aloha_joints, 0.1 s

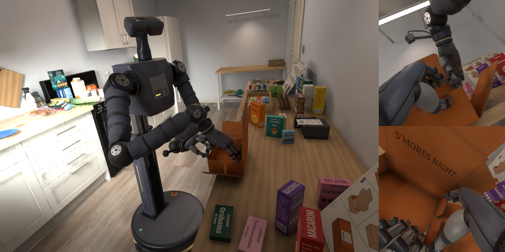R joints 38 38 -41 112 41 -83 38, 526 -149 948, -10 8 -99, 97 22 -8, 96, tips 15 -18 120, 21 109 123, 4 110 122, -13 113 118, -28 110 98. L joints 25 2 -88 88 -83 -82 100, 451 -129 945, 93 -15 -33, -33 -2 -94, 33, tips 15 -22 125, 21 -70 125, 4 -70 125, -13 -71 122, -28 -73 109. Torso joints 744. Base. Camera 842 -834 1401, -52 77 -38, 85 52 -10
[0.438, 0.043, -1.541, 1.536, -1.454, -1.427, 1.753, 0.35, 0.015, -0.022, 0.125, 0.021, -0.070, 0.125, 0.004, -0.070, 0.125, -0.013, -0.071, 0.122, -0.028, -0.073, 0.109, 0.672, 0.661, -0.722, 1.957, 0.717, -1.441, 0.659, 1.00, 0.015, -0.018, 0.120, 0.021, 0.109, 0.123, 0.004, 0.110, 0.122, -0.013, 0.113, 0.118, -0.028, 0.110, 0.098, 0.744, 0.000, 0.000, 0.000]

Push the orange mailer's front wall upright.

[0.441, 0.038, -1.529, 1.530, -1.443, -1.424, 1.751, 0.32, 0.015, -0.024, 0.125, 0.021, -0.069, 0.125, 0.004, -0.070, 0.125, -0.013, -0.070, 0.122, -0.028, -0.073, 0.109, 0.641, 0.671, -0.724, 1.967, 0.690, -1.404, 0.662, 1.00, 0.015, -0.017, 0.120, 0.021, 0.113, 0.121, 0.004, 0.108, 0.124, -0.013, 0.112, 0.119, -0.028, 0.111, 0.098, 0.744, 0.000, 0.000, 0.000]
